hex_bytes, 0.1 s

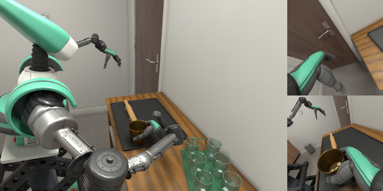R -14 517 660, -80 57 16, 20 0 98, 76, tips 16 2 125, 21 93 125, 4 93 125, -13 90 122, -27 91 108. L -220 365 1233, 0 100 0, -85 0 -53, 96, tips 15 12 123, 21 -104 125, 4 -107 126, -13 -107 122, -28 -103 103. Base. Camera 1387, 1 44 90, 100 -2 0

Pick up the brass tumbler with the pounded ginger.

83F7FC7C380A7C780C5D3800800800800800800800800800800800800800800800800800800800800800000800800800800800800800800800800800800800800800800800800
